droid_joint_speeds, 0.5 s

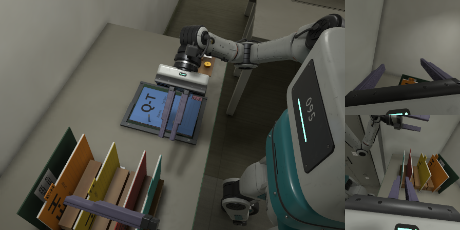R joints 27 34 -22 123 -95 75 -29, 403 -24 168, 11 86 -50, 99 -14 -2, 16. L joints 4 23 12 142 -152 58 33, 523 277 297, 99 -16 -4, -12 -89 44, 128. Torso joints 378. Base. Camera 379 325 735, 3 -59 -81, -99 -14 6

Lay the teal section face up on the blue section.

[0.09, -0.26, -0.33, -0.17, -0.33, -0.10, 0.00, 0.87, 0.00, 0.00, 0.00, 0.00, 0.00, 0.00, 0.00, 0.00, 0.000, 0.000, 0.000, 0.000]
